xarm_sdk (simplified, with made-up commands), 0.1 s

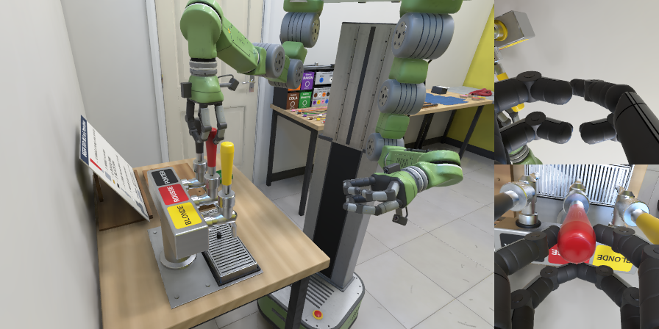R 616 -60 356, 0 0 -100, 14 99 0, 24, tips 18 -19 146, 18 20 146, -18 5 141, -18 -5 141. L 520 282 293, 92 -36 -16, 40 85 35, 0, tips 0 0 146, 18 -11 108, -18 -11 108, -18 11 108. Base. Camera 998 455 605, -64 -62 -45, -71 70 4
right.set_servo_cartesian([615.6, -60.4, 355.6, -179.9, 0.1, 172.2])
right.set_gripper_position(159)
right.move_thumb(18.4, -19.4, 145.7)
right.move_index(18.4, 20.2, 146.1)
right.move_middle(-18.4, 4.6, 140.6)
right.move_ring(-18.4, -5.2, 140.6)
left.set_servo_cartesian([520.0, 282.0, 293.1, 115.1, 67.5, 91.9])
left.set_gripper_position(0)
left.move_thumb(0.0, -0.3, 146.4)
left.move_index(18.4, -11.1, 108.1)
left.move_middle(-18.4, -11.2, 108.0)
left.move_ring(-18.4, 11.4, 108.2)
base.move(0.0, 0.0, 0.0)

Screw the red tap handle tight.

right.set_servo_cartesian([612.7, -68.4, 356.8, -179.9, 0.0, 141.2])
right.set_gripper_position(59)
right.move_thumb(18.4, 10.6, 130.7)
right.move_index(17.4, -22.6, 120.1)
right.move_middle(-18.4, -19.3, 125.3)
right.move_ring(-18.4, 18.9, 125.6)
left.set_servo_cartesian([519.9, 282.2, 292.7, 115.1, 67.6, 91.9])
left.move_thumb(0.3, -0.9, 146.2)
left.move_index(18.4, -11.7, 108.7)
left.move_middle(-18.4, -11.8, 107.8)
left.move_ring(-18.4, 11.4, 108.7)
base.move(0.1, 0.0, 0.0)
